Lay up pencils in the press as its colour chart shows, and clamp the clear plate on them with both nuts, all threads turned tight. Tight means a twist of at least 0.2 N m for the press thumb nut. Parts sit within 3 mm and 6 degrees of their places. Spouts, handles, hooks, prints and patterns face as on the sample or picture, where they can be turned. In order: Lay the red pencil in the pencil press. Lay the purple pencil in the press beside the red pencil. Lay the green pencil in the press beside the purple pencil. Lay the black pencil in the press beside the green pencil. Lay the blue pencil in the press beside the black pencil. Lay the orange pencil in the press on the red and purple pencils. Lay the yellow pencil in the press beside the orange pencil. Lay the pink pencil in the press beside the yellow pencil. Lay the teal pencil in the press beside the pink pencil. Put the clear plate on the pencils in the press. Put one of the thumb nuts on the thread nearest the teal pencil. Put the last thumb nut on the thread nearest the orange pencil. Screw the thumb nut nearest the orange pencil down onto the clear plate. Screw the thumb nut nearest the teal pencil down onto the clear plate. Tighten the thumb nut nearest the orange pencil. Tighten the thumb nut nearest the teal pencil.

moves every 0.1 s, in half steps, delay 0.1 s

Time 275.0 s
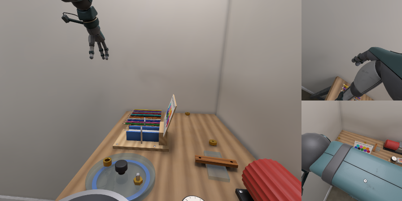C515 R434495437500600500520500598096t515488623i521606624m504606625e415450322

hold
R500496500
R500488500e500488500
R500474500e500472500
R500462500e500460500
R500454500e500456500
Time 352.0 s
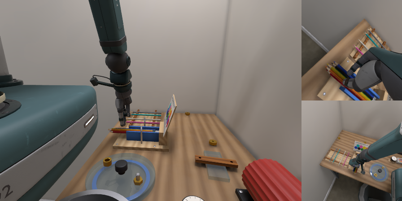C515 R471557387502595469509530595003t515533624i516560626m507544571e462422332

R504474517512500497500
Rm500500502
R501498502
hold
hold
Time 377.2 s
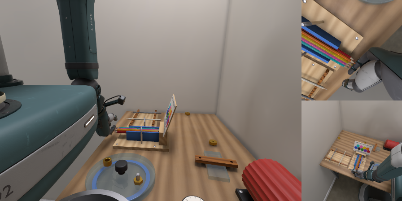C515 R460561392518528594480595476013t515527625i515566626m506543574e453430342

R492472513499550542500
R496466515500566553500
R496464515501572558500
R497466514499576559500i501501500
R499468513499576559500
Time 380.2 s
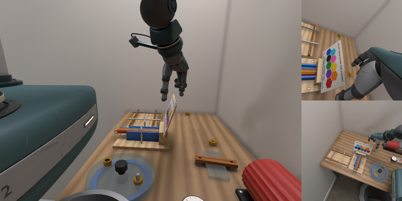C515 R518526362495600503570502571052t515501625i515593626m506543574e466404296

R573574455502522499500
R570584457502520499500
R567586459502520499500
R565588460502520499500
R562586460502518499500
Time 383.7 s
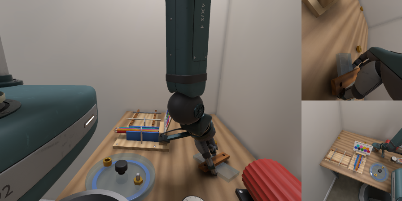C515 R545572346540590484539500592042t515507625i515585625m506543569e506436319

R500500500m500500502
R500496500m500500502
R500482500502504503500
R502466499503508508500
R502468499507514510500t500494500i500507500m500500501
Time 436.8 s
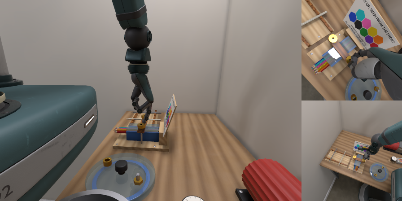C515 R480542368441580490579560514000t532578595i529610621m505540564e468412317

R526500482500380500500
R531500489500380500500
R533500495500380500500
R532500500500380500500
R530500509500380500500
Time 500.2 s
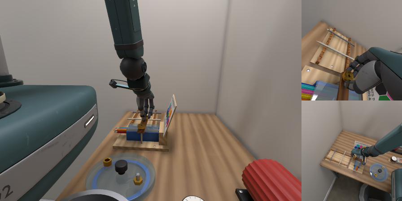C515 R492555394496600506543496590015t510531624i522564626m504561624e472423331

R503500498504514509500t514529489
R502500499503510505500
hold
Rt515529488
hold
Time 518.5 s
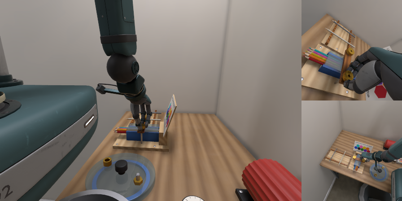C515 R490555373501600503541497591016t511531624i521564625m504561625e472418324

R502500499506514508500
R503500498508520512500
R503500498507522514500
R503500498506518513500t512528489
R503500498506514508500
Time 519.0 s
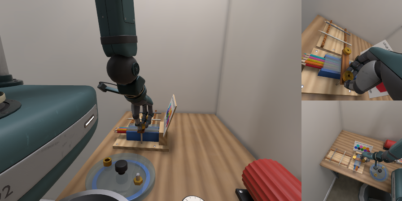C515 R490555372493599508553497584016t510531624i521564625m504561625e472418324

R502500499503508505500
Rt514528488i499482493
hold
Rt515528488
R502500499501502502500
R502500499503508505500t516527489i498481493
R502500499508514509500
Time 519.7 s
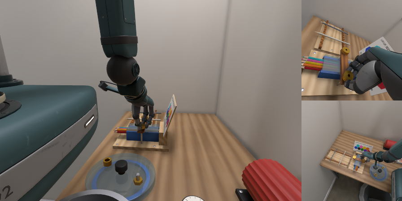C515 R490555372491599511557497582015t510532623i522565625m504561625e473418324

R502502499511520512500
R503502498511522512500t517528488
R503502498510518510500
R502502499508514509500
Rt519528488
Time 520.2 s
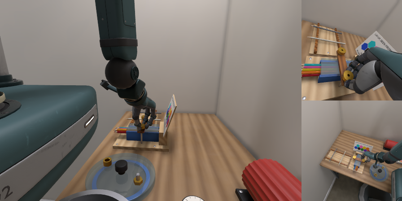C515 R490555372484597520569496572016t510532623i522565625m504561625e474419325

R501500502502504503500
R501500502
hold
Rt512521492i498485494m500493497
R501502502502504503500t505507498i499495498m500498499
R502502499503508505500t500499500i500501500m500501500
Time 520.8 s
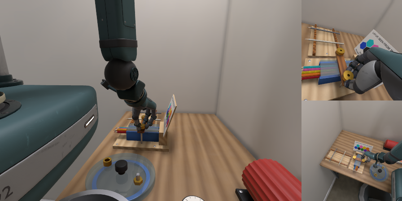C515 R490555372483596522571496570016t510532623i523565625m504562625e474419325

R502502499506510505500t501497500i500503500m500503500
R502502499506510505500t502495500i500505500m500505500
R502502499506508505500t505486501i499514500m500511500
R502500499505508504500t506486501i499510500m500512500
Rt504491501i499504500m500508500
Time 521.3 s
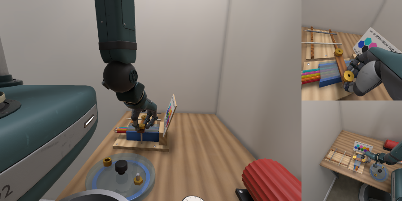C515 R490555372480594528576497564030t511525623i522572625m504569625e475420326

Rt502498500
hold
hold
R500492500498496497500t500501500
R500488500494488492500t500506500i500497500m500499500
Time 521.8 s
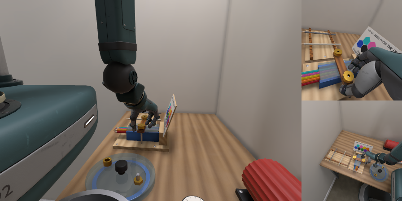C515 R490555372480594529577497563044t515517624i521576625m504576625e475421326

R498490501488480486500t500501500i499500500m500501500
R498494504486474483500t500505500i500496500m500498500
R498496504485472481500t500499500i500499500
R498498504485470481500i501500500
R496500505485470481500i500501500
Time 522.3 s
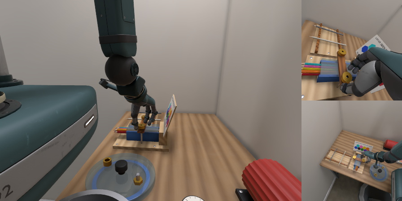C515 R490553372489598515562495578038t515521624i521573625m504575625e473418323

R495500503485470481500
R497498502488470482500
R497498502491470480500
R496500501493470478500
R496500501493470478500
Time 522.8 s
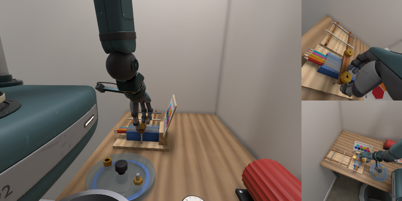C515 R490553373505600503537495593040t515519624i521574625m504574625e471416322

R496500501493470478500
R494502502493470478500
R496508501494470477500
R496510501497472478500
R497508499498482487500
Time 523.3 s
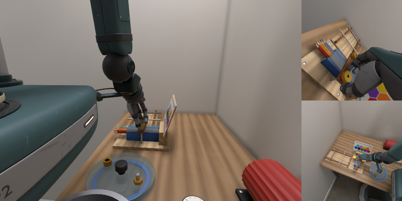C515 R490554373525597501509497600040t515519624i521574625m504574625e470417324

hold
hold
Rt500505500i500495500m500496500
hold
Ri500495500m500496500
Rt500504500i500495500m500496500
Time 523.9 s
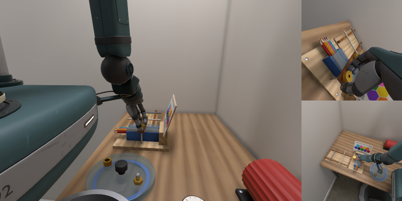C515 R489555373528596502504497600033t515523624i521571625m504572625e470418325

Ri500495500m500496500
Rt500503500i500495500m500496500
Rt500504500i500495500m500496500
Ri500499499m500496500
Rt500499500i500500499m500496500
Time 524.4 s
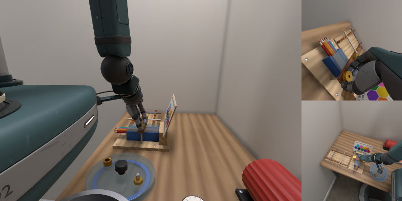C515 R489555373528596502504497600024t515527624i521566626m504566625e470418325

Rm500496501
Ri500501500m500496500
Rt501511498i500494499m501498499
Rt502522494i499487497m501495497
Rt502525491i499484495m501493496
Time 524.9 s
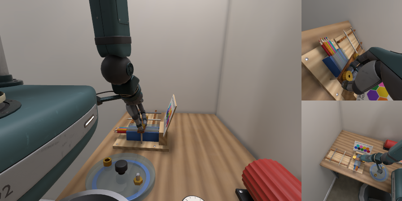C515 R489555373528596502504497600020t515529624i521565625m504562625e470418325

Rt502521493i499487496m500494497
hold
Rt504522492i499485495m500493497
R500500500t504525490i500483494m500492496
Rt504527489
R500500500500502500500
R500500500502510506500t505526490
R503500501505518514500i498483494
R503500501504524519500
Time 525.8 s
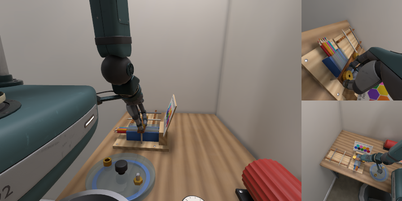C515 R489555373525597502509496600017t513530624i522564625m503561624e470418325

R504498499505528521500
R506498501506530523500
R507500500505530521500
R506500498504526519500
R506500498503520515500t509527490
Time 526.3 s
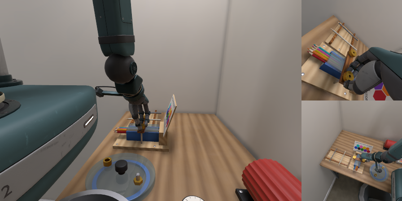C515 R489555373507600502533496594017t511530623i521564625m503562624e471418324

R506500498503512508500
hold
hold
R503500498502508506500t511527489
R505500497505516511500
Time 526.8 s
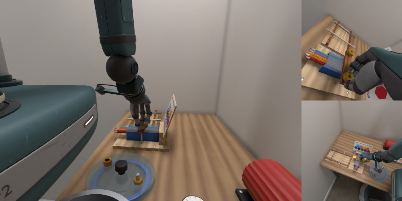C515 R489555373502600503541496591017t511530623i521564625m503562624e472418324

R505500497506520513500
R505500497508520512500
R503500498508518512500t512526490i499482493m501494498
R503500498506514508500
R502500499503508505500
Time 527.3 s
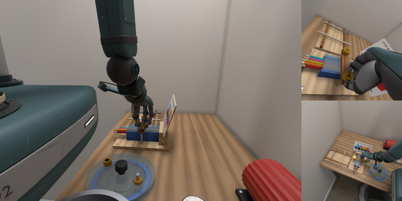C515 R490555372492599510555496583016t511531623i521565625m504561624e473418324

hold
hold
R502500499503508505500t513526490
R502500499507516510500
R503500498511520512500
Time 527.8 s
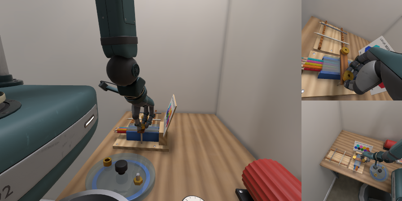C515 R490555372489599512560496580016t511531623i522565625m504561624e473418324

R503502498511520512500t515526490i498481493
R502502499510518510500
R502500499508514509500
hold
R502502499501504502500t517526489
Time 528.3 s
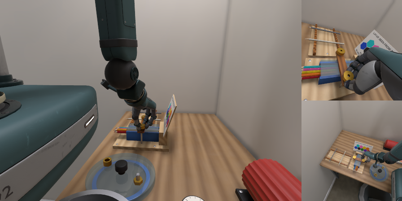C515 R490555372483596522571496570016t510532623i521565625m504562624e474419325

hold
hold
R502500499501504502500t509514496i499490497m500496499
R502502499505508504500t500499500i500499500m500499500
R502502499506510505500t500498500i500502500m500502500
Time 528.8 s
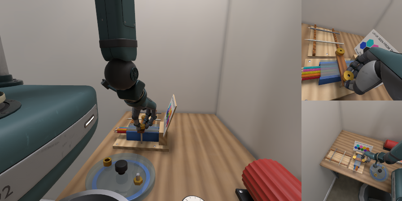C515 R490555372482596523572497569017t510531623i521565625m504562625e474419325

R502502496506510505500t501496500i500504500m500504500
R502502496506508505500t503489501i500511500m500510500
R502500499505508504500t505486501i500513500m500513500
R502500499t504491501i500506500m500509501
hold
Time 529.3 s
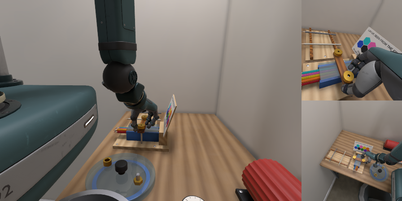C515 R490555372480593530578497563042t513518624i521578626m504574625e475420326

R500500500500500500500i500498500
Rt501501500
R500496500t501495500i500505500m501506500
R499482498t501491500i500509500m501509500
R499468498
R500462500
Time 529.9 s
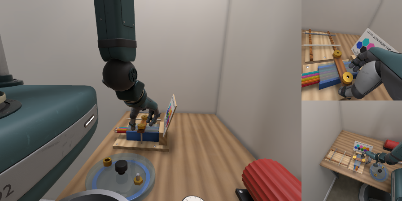C515 R490553372480593530578497563056t515511624i521583626m504583626e475419325

R498464504499496498500m500502500
R489468512493486493500
R481472518489476488500
R477474523488472486500
R474474525488470486500
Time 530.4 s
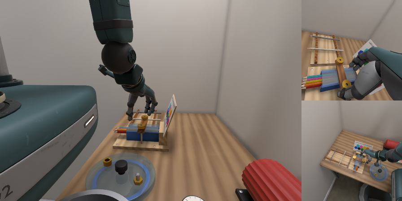C515 R487544374483596522569496572062t515508624i521585626m504585626e469412316

R472474526485468486500
R472472526485468486500
R474472525487468487500
R474474525487468487500
R471474525487468487500
